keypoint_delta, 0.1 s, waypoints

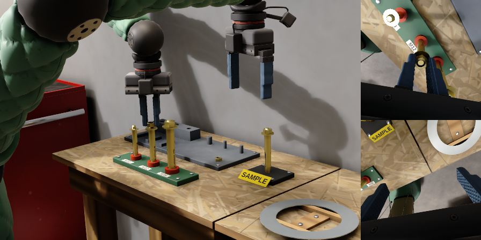R 129 256 1199, 0 100 0, 44 0 -90, 110. L -92 386 1458, 0 100 0, 99 0 -15, 18. Camera 506, -1 26 97, 100 5 0

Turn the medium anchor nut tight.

R500500500500500500500500500 L499501500478500492524501508
